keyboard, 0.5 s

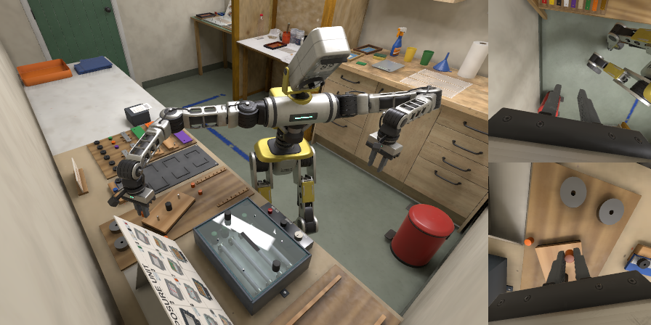R -360 797 671, 0 100 -1, -93 0 37, 17. L 513 686 819, 0 100 0, -53 0 85, 32. Base. Camera 888, 1 64 77, 100 -1 0

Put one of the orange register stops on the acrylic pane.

R> d109 r48 s12 x8
